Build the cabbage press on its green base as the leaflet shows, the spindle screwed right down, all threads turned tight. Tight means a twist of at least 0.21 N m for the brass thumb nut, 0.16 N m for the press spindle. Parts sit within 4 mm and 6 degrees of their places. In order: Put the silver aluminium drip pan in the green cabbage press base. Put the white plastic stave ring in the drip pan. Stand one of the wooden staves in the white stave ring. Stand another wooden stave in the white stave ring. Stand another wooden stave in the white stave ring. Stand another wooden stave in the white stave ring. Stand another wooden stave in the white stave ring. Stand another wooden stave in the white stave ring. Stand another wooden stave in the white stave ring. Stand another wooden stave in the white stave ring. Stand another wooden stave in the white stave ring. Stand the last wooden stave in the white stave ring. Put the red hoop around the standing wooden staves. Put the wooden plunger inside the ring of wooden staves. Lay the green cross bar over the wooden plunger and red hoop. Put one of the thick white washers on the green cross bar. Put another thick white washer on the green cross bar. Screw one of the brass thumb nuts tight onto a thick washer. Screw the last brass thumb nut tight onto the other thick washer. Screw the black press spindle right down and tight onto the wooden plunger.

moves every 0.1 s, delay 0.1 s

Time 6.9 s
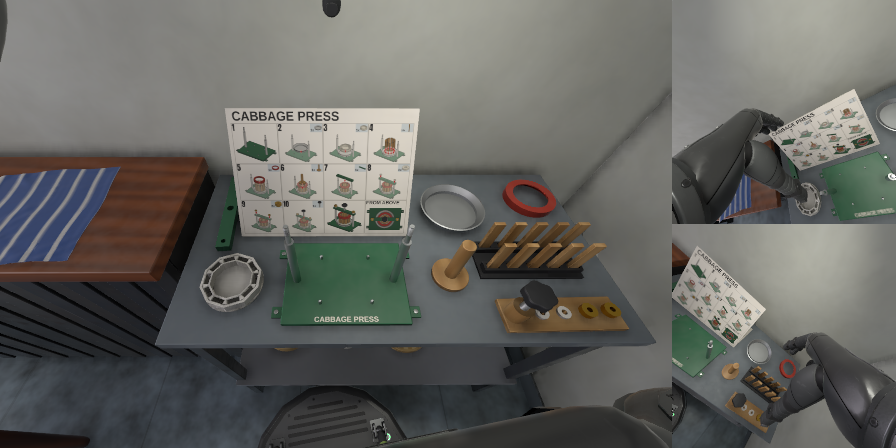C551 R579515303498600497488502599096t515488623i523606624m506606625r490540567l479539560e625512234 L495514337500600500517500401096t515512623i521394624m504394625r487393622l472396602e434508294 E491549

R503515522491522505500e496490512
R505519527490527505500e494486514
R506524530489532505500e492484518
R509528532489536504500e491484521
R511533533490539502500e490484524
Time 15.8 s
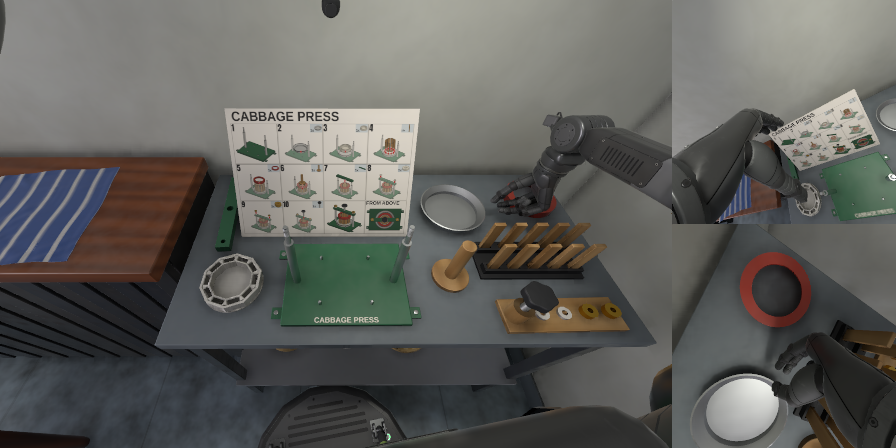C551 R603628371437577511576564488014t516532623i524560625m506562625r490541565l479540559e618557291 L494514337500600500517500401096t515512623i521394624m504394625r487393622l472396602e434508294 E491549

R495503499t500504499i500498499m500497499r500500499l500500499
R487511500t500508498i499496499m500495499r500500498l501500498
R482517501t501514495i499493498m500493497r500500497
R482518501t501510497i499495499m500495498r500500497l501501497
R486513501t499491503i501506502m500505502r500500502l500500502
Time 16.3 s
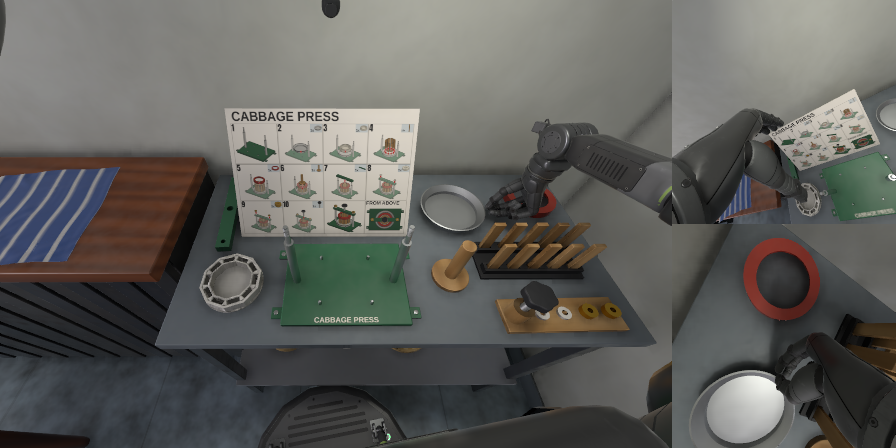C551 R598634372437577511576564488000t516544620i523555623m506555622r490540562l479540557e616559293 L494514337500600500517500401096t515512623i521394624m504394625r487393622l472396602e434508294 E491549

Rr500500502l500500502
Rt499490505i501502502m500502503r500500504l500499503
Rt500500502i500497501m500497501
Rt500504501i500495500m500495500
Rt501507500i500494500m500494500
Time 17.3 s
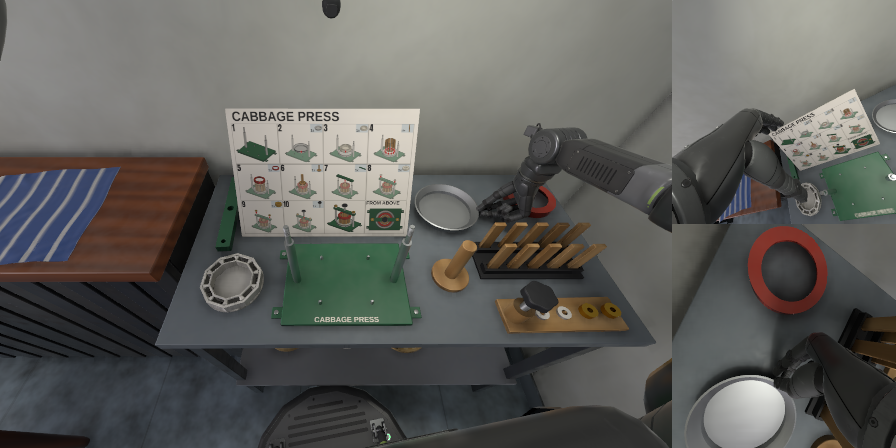C551 R596635372436576511575565488000t514538625i523549625m506550625r491540566l479539559e616560294 L495514337500600500517500401096t515512623i521394624m504394625r487393622l472396602e434508294 E491549

Rt505533484i497488494m499488493r500500497l501500497
Rr500500497l501501497
Rr500500497
Rt505529485i497492495m501492495r500500497l500500498
R501497498t505530485i496491495r499500497l500500498
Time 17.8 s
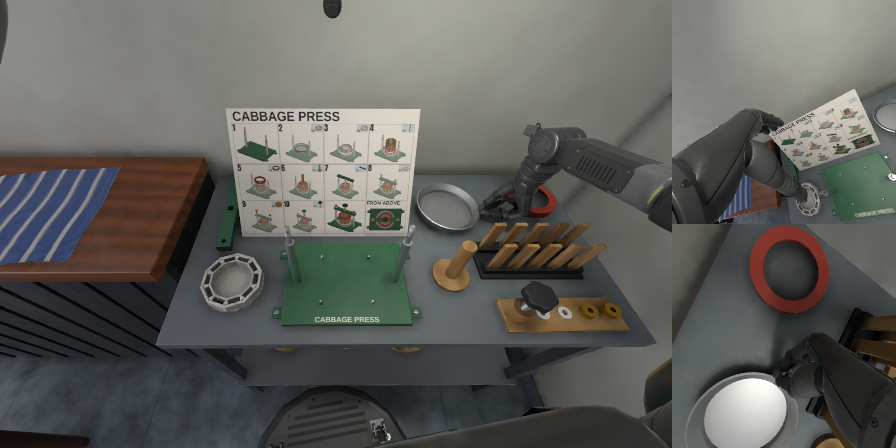C551 R596634372436576511575565488000t514542624i523546623m504546623r491540561l479540555e616560294 L495514337500600500517500401096t515512623i521394624m504394625r487393622l472396602e435508294 E491549

R500485498l500500498e502491500
R500469499r500501497l500501498
R499454499i500487494r500501498l500501498
R500443498500497499500r500501498
R499436499500490499500r500501499l500501499
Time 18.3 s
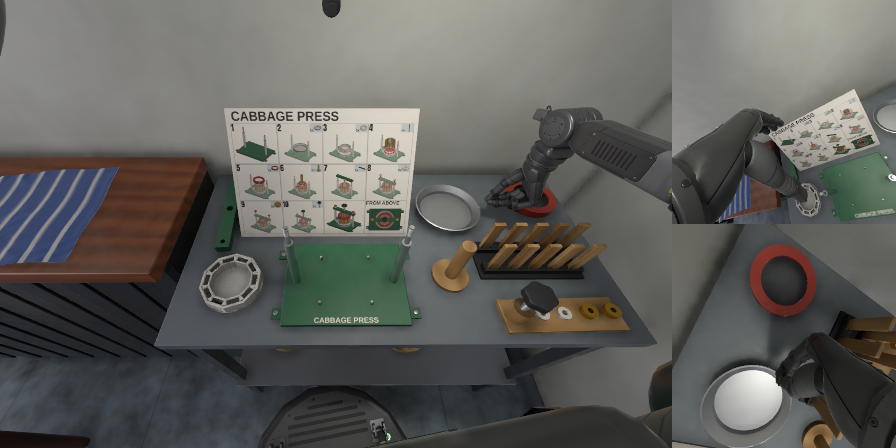C551 R596619372437577510576564488000t514543624i519550624m506547623r490541557l479541552e618554291 L494514336500600500517500401096t515512623i521394624m504394625r487393622l472396602e434508294 E491549

R499432501500484500500l500501499
R499432502500481500500r500501499
R499431501500480500500r499501499e492476510
R498430501500480500500t503521490i501491496m499495497r499501498l500501498
R490436500500480500500t502512495i503495498m499499499r500501498
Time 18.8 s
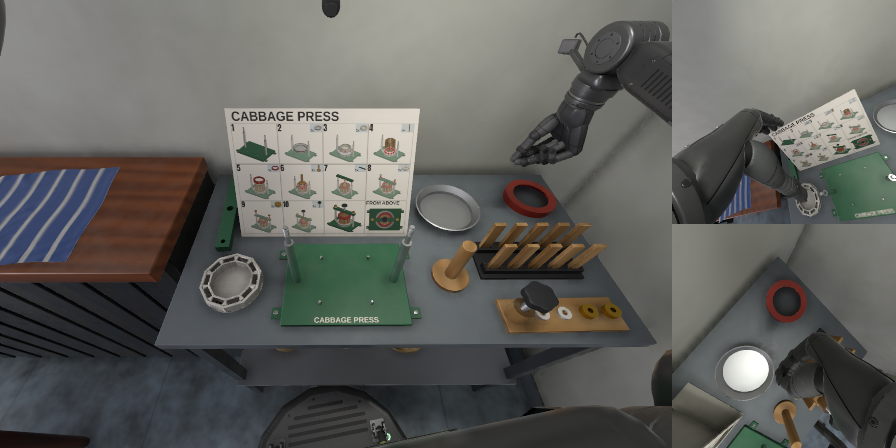C551 R596586372437577491576564512000t514543623i520550625m506547623r490542556l478542550e615543294 L494514337500600500517500401096t515512623i521394624m504394625r487393622l472396602e434508294 E491549

R476446499500479500500t501503498i503500500m500503501r500501498
R458463499499479500500t500499500i502502501m500504502r500501500l500500501
R443481498499480499500t500499499r500500503l501499503
R434494498500480499500r500499504l501498504e482493515
R431499497500480500500t500501499r500499504
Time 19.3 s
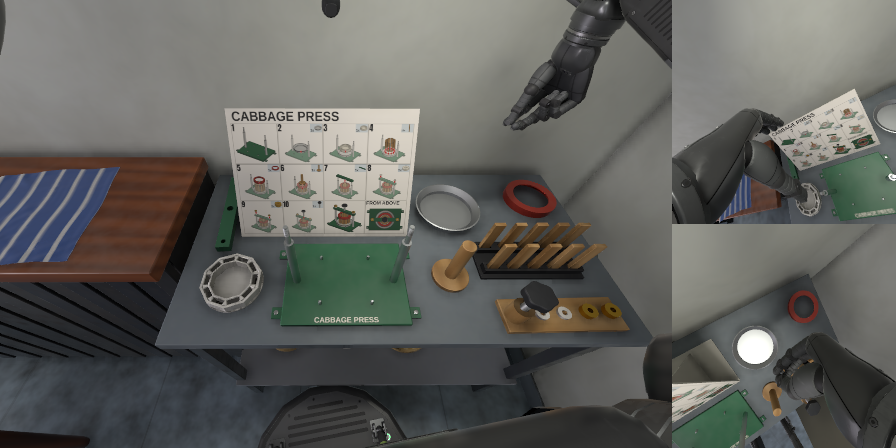C551 R576570371445578469568563537000t515542623i524552626m505552625r490542557l478541552e606537302 L494514337500600500517500401096t515512623i521394624m504394625r487393622l472396602e434508294 E491549

R431499496500481500500t501511496i498494498m500495498r500499503l501499503
R431499493500481500500t502522490i497488495m500490494r500500501l500500501
R433499486500481500500t503523489i497488494m500489493r500501498l500501498
R436499475500481501500t502513495i498493497m500494497e484498510
R441499465500481501500t500502499i499498499m501499500r500501497
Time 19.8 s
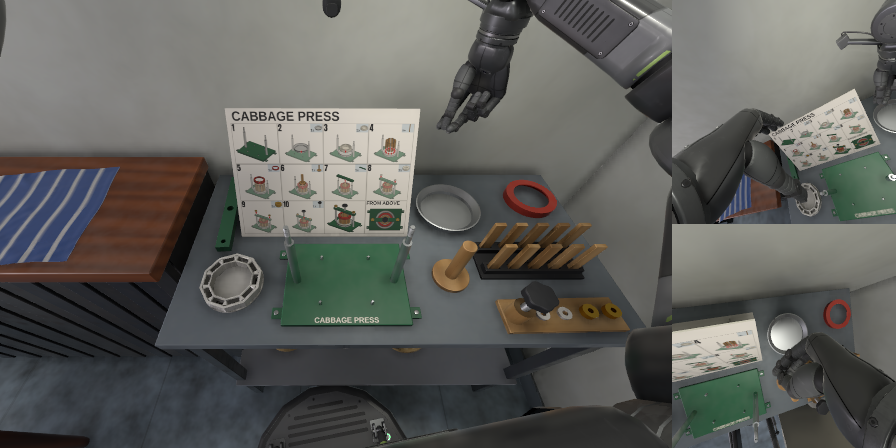C551 R544571365458578453552563557000t515548621i525550625m504549623r490542558l478541552e596536310 L495514336500600500517500401096t515512623i521394624m504394625r487393622l472396602e435508293 E491549

R443498460500481500500t499495502i499501501m501502502r500501498l500501498
R444498460500481500500m501502501r500500499l501500500
R443498460500481500500t499497501r500499502l501499502
R450509464500483500500m500501500e480501510
R460527472499487500500r500499503l500499503e486508508
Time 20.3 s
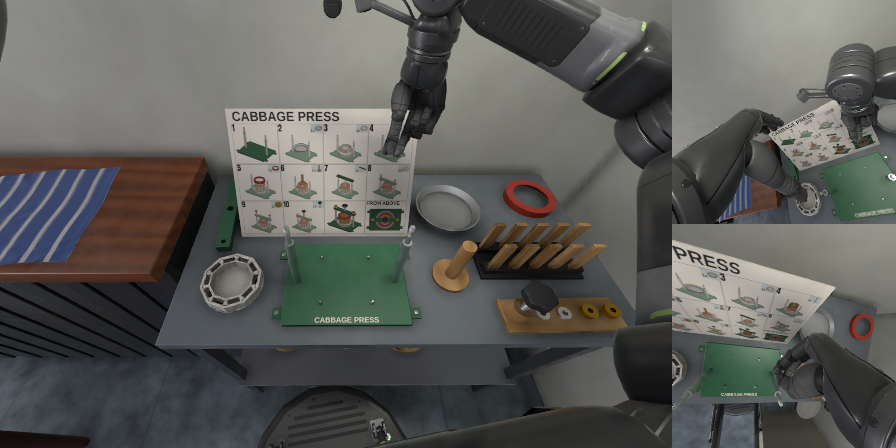C551 R517571346475578443532563571000t515545622i524552626m505551625r490542558l479541553e587535315 L495514337500600500517500401096t515512623i521394624m504394625r487393622l472396602e435508294 E491549

R476547482499492500500
R489559492i500499499
R498564497500499501500
R500564499
R500558499r500500501e502526500
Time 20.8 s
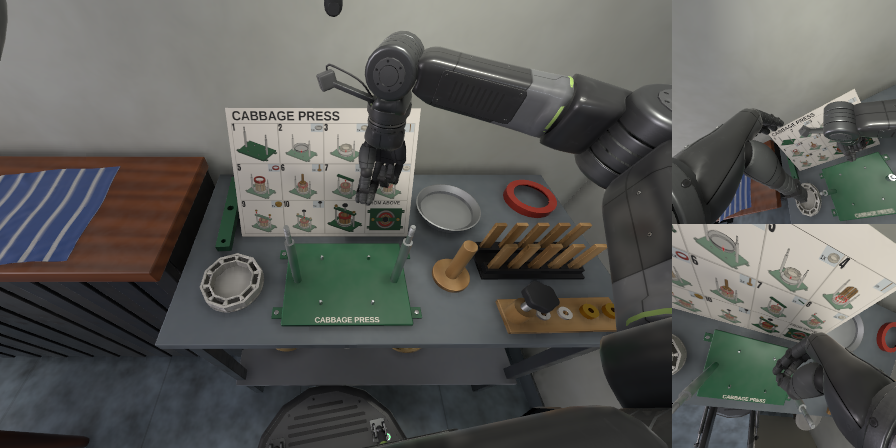C551 R511599341479577440526564573000t515544622i525552625m505552625r490542560l478540554e586548317 L495514337500600500517500401096t515512623i521394624m504394625r487393622l472396602e435508293 E491549

R499549498i499499500e500520500
R499539499
R499529499
R500519499
R500508499
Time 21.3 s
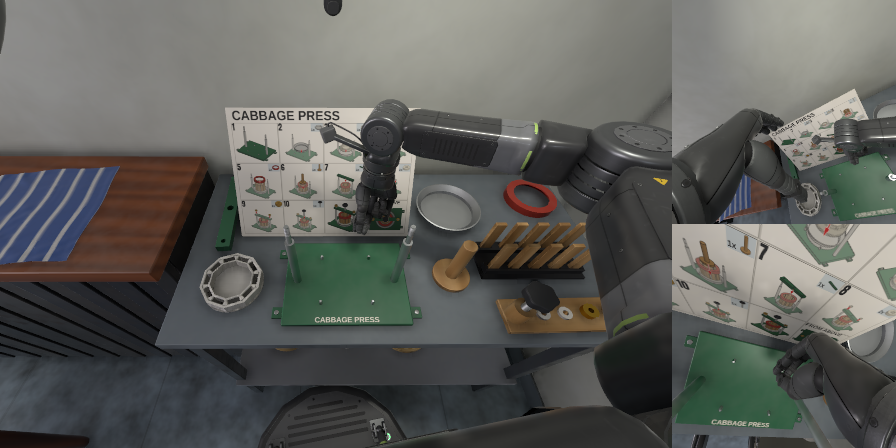C551 R511618341479577440526564573000t515544622i524552626m505552625r490542561l478540555e586556317 L495514336500600500517500401096t515512623i521394624m504394625r487393622l472396602e435508293 E491549

Rm500499499
Rt499500500i500498499
Rm501499500
R502498500500501500500m501500500
R513499503500506500500t499496501i500501500m500502500r500499501l500500501
R527500507500512500500t499491502i500507501m500507501r500499503l501498503
R541502511500517500500t499487502i501509501m500510501r500498504l500499504
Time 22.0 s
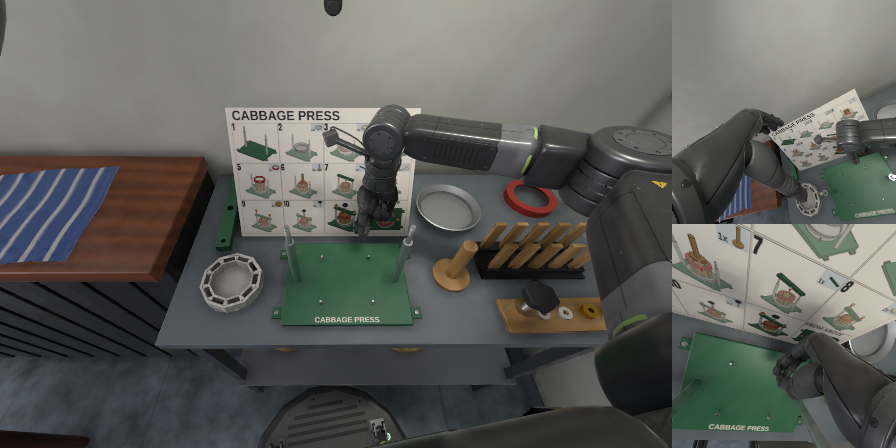C551 R515618342476577441530564571000t514543623i524552625m505553625r490541561l478540555e591556315 L495514336500600500517500401096t515512623i521394624m504394625r487393622l472396602e435508293 E491549

R550502514500521500500i499509500l500499504
R558503516500524500500r500500502l500500502e536497476
R562502517500526500500t501498500e535495474
R564502518500527500500i500501500r500501501
R564502518500528500500t501500500
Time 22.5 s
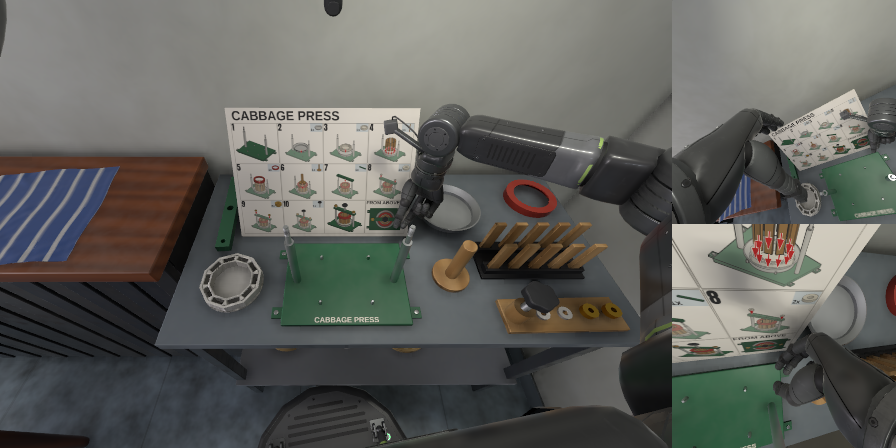C551 R540620351455577455554564555015t514531624i523562625m506562626r491540565l479539559e607555303 L495514336500600500517500401096t515512623i521394624m504394625r487393622l472396602e435508294 E491549

R563503518500527499500m501500499
R563503518500527499500
R563503518500524500500
R562503517500521500500e511498487
R560503517501520500500e508498490
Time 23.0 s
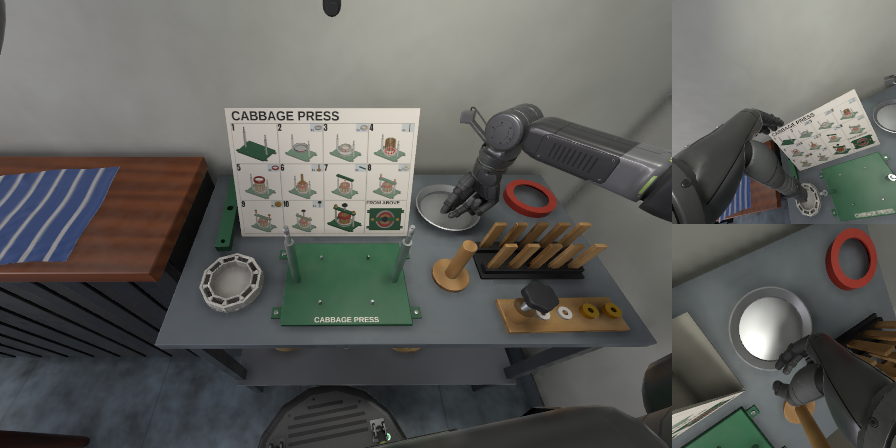C551 R571622361440577478572564526015t514531624i524562625m507562625r491540566l479539559e616556294 L495514337500600500517500401096t515512623i521394624m504394625r487393622l472396602e434508294 E491549

R556503516501519499500e505499493
R549505513500520499500
R540506510500520499500
R528508507500522500500
R519508504500522500500
